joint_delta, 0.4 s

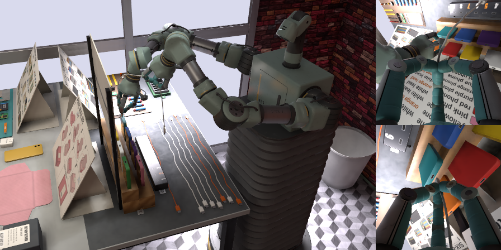R joints 106 53 -103 94 112 -94 82, 586 -355 207, 31 -8 -95, 93 -19 31, 0, tips 0 -5 146, 8 4 147, -8 4 147. L joints 96 -9 -52 69 -135 112 146, 509 -208 398, 12 -56 -82, -23 79 -57, 0, tips 0 7 134, 8 -4 134, -6 -4 134. Torso joints 368. Base. Camera 1031 943 1116, -41 -70 -59, -87 49 3

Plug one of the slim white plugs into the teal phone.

Rt500507496i488494493m512494493 Lt500493495i491505494m508505494 B500500500
